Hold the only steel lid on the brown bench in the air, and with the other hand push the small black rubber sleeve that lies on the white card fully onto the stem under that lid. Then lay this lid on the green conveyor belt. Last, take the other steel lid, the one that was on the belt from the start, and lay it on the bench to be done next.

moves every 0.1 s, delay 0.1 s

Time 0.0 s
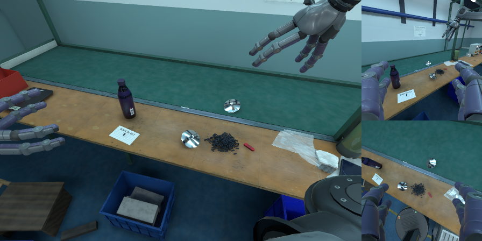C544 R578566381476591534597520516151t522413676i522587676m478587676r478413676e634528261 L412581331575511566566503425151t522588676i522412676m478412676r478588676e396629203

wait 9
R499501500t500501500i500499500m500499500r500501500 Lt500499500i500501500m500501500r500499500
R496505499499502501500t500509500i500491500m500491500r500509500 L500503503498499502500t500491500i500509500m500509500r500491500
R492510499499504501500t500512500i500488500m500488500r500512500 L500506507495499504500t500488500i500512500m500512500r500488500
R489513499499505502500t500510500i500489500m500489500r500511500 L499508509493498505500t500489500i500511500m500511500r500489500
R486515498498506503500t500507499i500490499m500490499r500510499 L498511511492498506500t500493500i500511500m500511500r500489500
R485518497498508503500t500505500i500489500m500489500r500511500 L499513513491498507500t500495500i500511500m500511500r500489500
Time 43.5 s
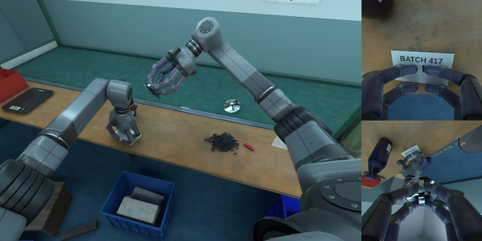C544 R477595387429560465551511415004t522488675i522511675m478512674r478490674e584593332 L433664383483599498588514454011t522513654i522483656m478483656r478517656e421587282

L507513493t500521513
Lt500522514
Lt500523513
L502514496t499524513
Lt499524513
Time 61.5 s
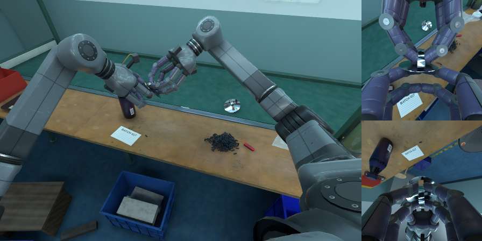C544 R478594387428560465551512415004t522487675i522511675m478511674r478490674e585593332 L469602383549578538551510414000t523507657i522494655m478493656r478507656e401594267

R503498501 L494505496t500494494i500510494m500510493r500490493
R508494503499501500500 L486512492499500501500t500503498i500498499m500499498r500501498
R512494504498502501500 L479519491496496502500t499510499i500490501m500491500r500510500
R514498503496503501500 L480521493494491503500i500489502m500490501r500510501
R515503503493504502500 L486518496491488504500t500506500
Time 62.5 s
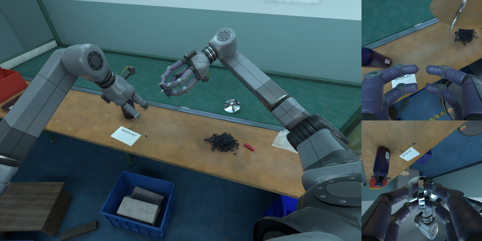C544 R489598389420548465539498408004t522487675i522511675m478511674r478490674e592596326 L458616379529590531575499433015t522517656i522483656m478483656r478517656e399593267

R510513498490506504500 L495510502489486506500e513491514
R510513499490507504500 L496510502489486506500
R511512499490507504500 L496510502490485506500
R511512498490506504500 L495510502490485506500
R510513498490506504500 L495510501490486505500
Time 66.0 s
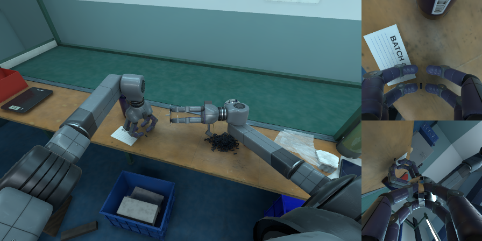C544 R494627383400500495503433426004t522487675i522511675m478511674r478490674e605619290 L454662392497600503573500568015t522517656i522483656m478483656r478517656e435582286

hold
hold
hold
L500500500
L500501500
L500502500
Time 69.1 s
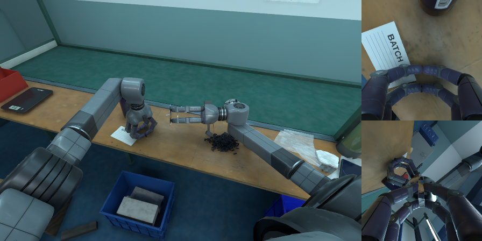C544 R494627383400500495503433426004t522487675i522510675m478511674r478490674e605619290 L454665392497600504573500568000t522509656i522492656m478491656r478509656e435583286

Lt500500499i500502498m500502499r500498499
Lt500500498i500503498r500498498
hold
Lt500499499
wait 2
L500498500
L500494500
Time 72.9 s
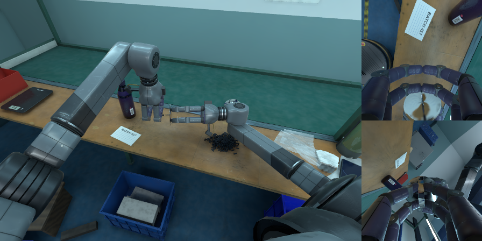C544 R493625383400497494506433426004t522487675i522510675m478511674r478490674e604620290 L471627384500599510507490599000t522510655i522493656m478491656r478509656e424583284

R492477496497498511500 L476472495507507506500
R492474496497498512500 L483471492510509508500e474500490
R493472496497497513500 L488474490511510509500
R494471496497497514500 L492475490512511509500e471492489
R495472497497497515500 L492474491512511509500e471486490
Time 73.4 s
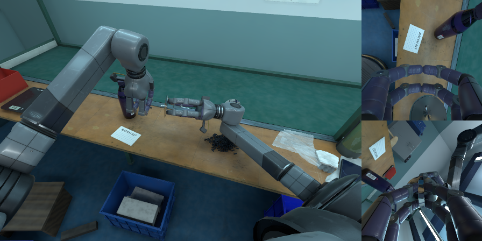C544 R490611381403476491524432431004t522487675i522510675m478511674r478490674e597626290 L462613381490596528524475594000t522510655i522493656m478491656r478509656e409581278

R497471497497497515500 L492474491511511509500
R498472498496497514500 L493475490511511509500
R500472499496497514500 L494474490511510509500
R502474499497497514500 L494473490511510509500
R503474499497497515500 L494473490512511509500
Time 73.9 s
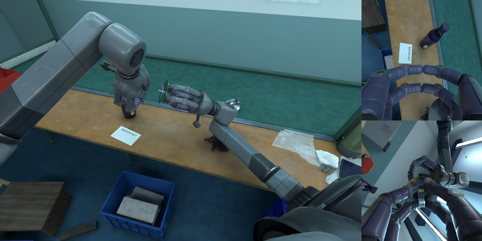C544 R490595380414450488546437437004t522487675i522510675m478511674r478490674e588631290 L457598377482584551547462579000t522510655i522493656m478491656r478509656e396576271

R504475500497497515500 L494473490512511509500
R506477500496497514500 L494473490512511509500
R507477501496497514500 L495473490512511509500
R507479501497497514500 L496473490512510509500
R506481502497497515500 L497473491512510509500
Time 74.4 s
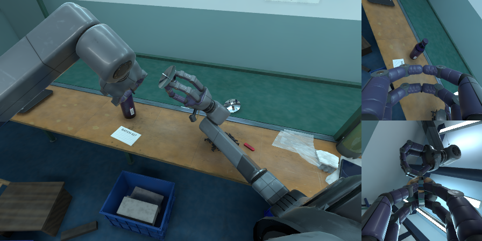C544 R493581380431428487565448445004t522487675i522510675m478511674r478490674e578636290 L455582372482566573570456557000t522510655i522493656m478491656r478509656e384572262

R503483502496497515500 L499474494511511509500
R500485501496497514500 L502475496512511509500
R496488501497497514500 L506477499512511509500
R492491501497497514500 L510479501512511509500
R486494501496497514500 L512480504512511508500
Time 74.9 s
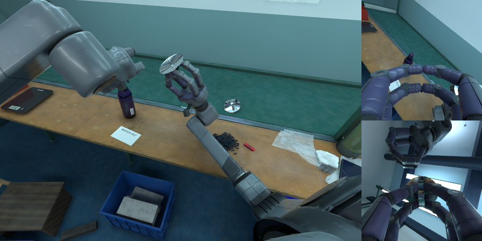C544 R494572381454412489580464452004t522487675i522510675m478511674r478490674e564639290 L456568370489545588586460531000t522510655i522493656m478491656r478509656e378568255

R482497500496497514500 L513480505512511508500
R481499500497497514500 L513480504512511509500
R482501500497497513500 L514480504513511509500
R483502501497498511500 L515480504513511509500
R486502501497498510500 L514480503513511509500
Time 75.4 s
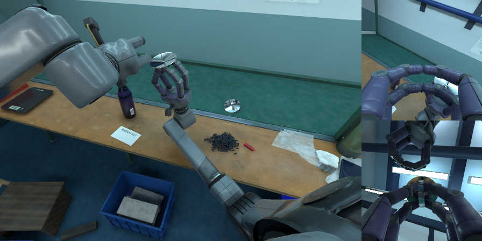C544 R486571381478403493589483459004t522487675i522510675m478511674r478490674e546640290 L464556373502523597596472504000t522510655i522493656m478491656r478509656e376567252

R488502501497498509500 L514480503512511509500
R489503501498498508500 L515481502512511509500
R490503501498498507500 L515483503512511508500e498507496
R492503501498499507500 L514487504511511508500e498510496
R493503501499499505500 L513496508510509507500e501507500
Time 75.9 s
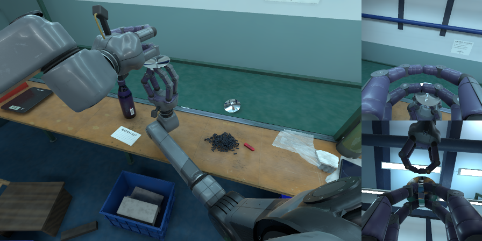C544 R481573382493400497592495462004t522487675i522510675m478511674r478490674e536639290 L472546375518505598598489482000t522510655i522493656m478491656r478509656e375567251

R495502500499499504500 L512504512508507505500
L510513515504504503500
R500500500 L507518514
R500500500 L504517511
L502513508e507521503
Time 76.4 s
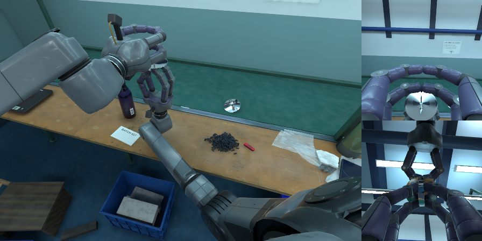C544 R479574382499400498593500463004t522487675i522510675m478511674r478490674e532638290 L478550382528496596596500472000t522510655i522493656m478491656r478509656e377572253

L501507504e506519502
Le502508500
hold
hold
hold
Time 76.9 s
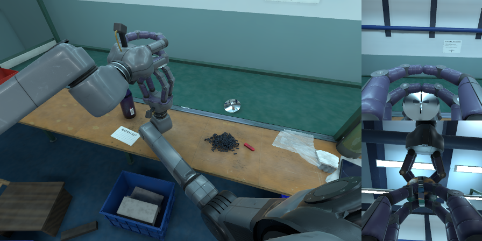C544 R479574382499400498593500463004t522487675i522510675m478511674r478490674e532638290 L479553383528496596596500472000t522510655i522493656m478491656r478509656e379577254

hold
L500501501
L501502502e504511501
L501504502e505516500
L500504501e503512499
L499502500501500500500e502507499
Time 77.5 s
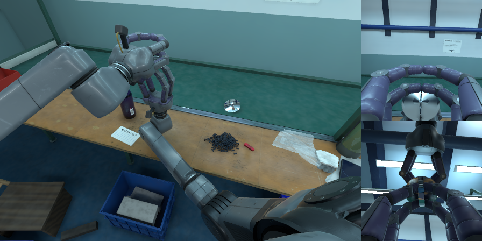C544 R479574382499400498593500463004t522487675i522510675m478511674r478490674e532638290 L479554384528496596596499472000t522510655i522493656m478491656r478509656e381582254

hold
hold
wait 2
L500500500
L500501500e502506500
L500502500e502508499
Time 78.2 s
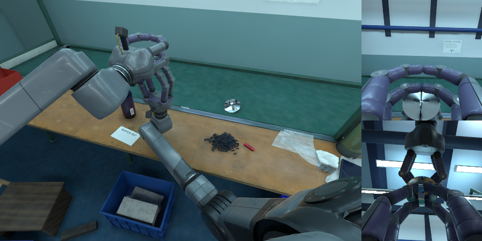C544 R479574382499400498593500463004t522487675i522510675m478511674r478490674e532638290 L479554384528495596596500472000t522510655i522493656m478491656r478509656e381584254

L500502500e502507499
hold
L501501499
hold
hold
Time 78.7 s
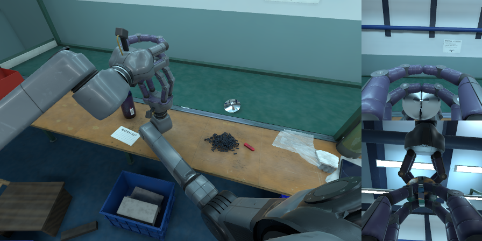C544 R479574382499400498593500463004t522487675i522510675m478511674r478490674e532638290 L479555384528495596596500472000t522510655i522493656m478491656r478509656e382585254

L500500500
hold
hold
Lt500501500i500499499m500500499r500500499
Lt500505501i500494500m500495500r500505500
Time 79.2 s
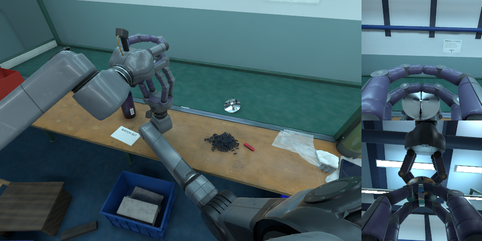C544 R479574382499400498593500463004t522487675i522510675m478511674r478490674e532638290 L479555384528495596596500472000t522510655i522493655m478491656r478510656e382586254

Lt500507501i500490500m500492500r500507500
Li500491501r500507501
Lt500503500
hold
hold
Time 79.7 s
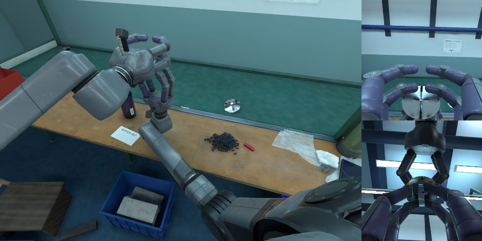C544 R479574382499400498593500463004t522487675i522510675m478511674r478490674e532638290 L479555384528495596596500472015t522517656i522483656m478483656r478517656e382586254

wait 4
Lt500505503i500496503m500496503r500504503
Lt500527513i500474514m500474514r500526514
Lt500562513i500438516m500438516r500562516
Lt500581498i500422503m500422503r500578503
Lt500566486i500434490m500434490r500566490
Li500462486m500462487r500538486
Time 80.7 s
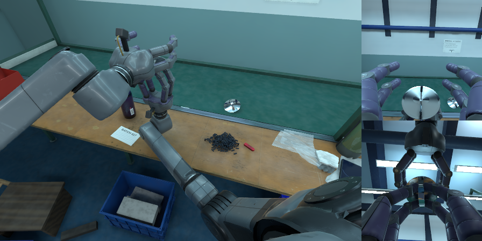C544 R479574382499400498593500463004t522487675i522510675m478511674r478490674e532638290 L479555384528495596596500472151t522594667i522412671m478413671r478588671e382586254

Li500481490m500481490r500519490
Li500492495m500492495r500508495
hold
L500501501498500500500
L501504503495500501500
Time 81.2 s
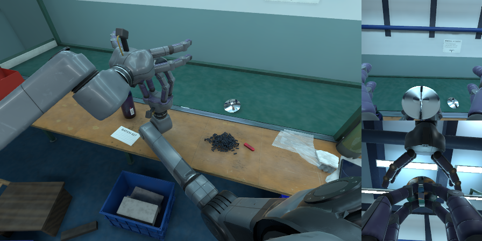C544 R479574382499400498593500463004t522487675i522510675m478511674r478490674e532638290 L479555384528495596596500472151t522615656i522384659m478386659r478616659e382586254

L502506504491500503500
L503508505487500504500
L502510506484500505500
L502511506483501506500
L501511506482501506500
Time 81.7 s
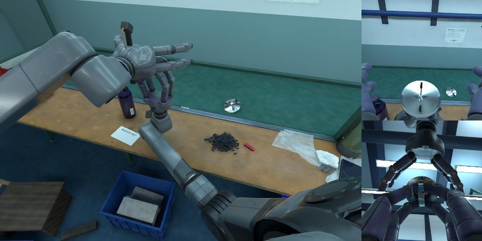C544 R479574382499400498593500463004t522487675i522510675m478511674r478490674e532638290 L480561387528518594596500472151t522615656i522384659m478386659r478616659e382572259

L501511505482500505500
L501510503482500505500
L501510502482500506500
L501509502482500506500
L501509501482500505500
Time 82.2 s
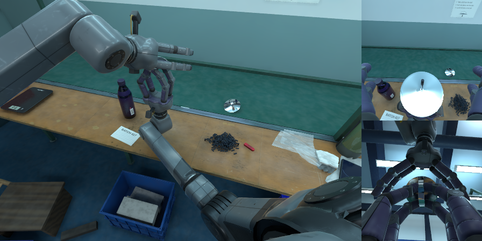C544 R479574382499400498593500463004t522487675i522510675m478511674r478490674e532638290 L480568389524551583596500472151t522615656i522384659m478386659r478616659e388561267

L500509500482500505500
L500508499482500506500
L500507499483500506500
L500506498483500506500
L499506497482500506500
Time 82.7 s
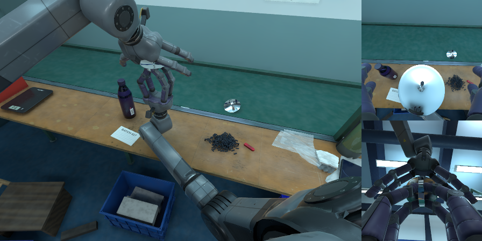C544 R479574382499400498593500463004t522487675i522510675m478511674r478490674e532638290 L480574388518577561596500472151t522615656i522384659m478386659r478616659e399554276

L499505497482500505500
L499504497483500505500
L499503496483500506500
L499503496483500506500
L499505497484500505500
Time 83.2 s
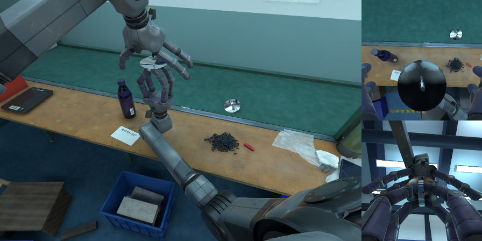C544 R479574382499400498593500463004t522487675i522510675m478511674r478490674e532638290 L479576385511593535596500471151t522615656i522384659m478386659r478616659e411548282

L500506499486499505500
L500507500488499505500
L500507501489500504500
L500506501491500503500
L501505501493500503500
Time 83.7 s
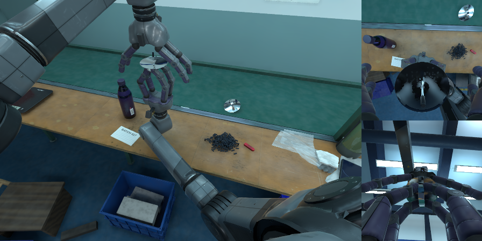C544 R479574382499400498593500463004t522487675i522510675m478511674r478490674e532638290 L479580384502600507596500471151t522615656i522384659m478386659r478616659e432542288

L500504500494500503500
L500502500
hold
L500500500500500500500
hold
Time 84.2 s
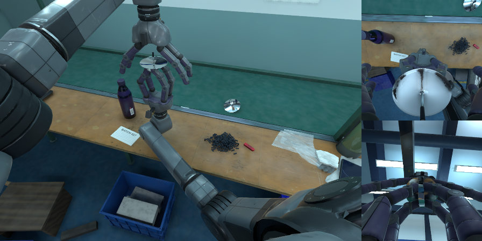C544 R479574382499400498593500463004t522487675i522510675m478511674r478490674e532638290 L479582384500600500596500471151t522615656i522384659m478386659r478616659e439541289

hold
hold
L499504499
L499509499
L499511500
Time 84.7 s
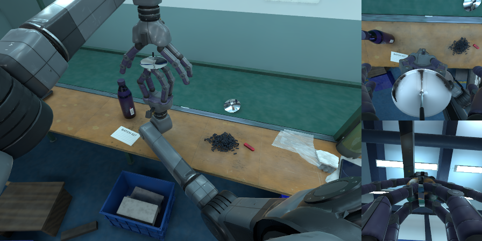C544 R479574382499400498593500463004t522487675i522510675m478511674r478490674e532638290 L479583384500600500596500471151t522615656i522384659m478386659r478616659e439542289

L500511500
L501508500
L501505500
L500504499
L500504499
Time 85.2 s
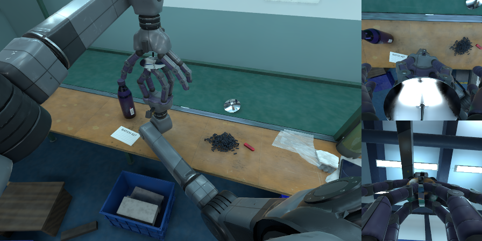C544 R479574382499400498593500463004t522487675i522510675m478511674r478490674e532638290 L479587384500600500596500471151t522615656i522384659m478386659r478616659e437544289

L500504500
L500504500
L500504500
L499505500
hold
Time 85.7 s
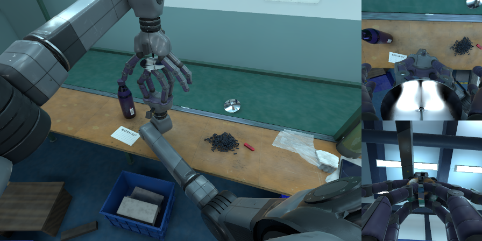C544 R479575383499400498593500463004t522487675i522510674m478511674r478490674e532638290 L479589384500600500596500471151t522615656i522384659m478386659r478616659e436545289

hold
hold
L500505499
L500506499
L499507500
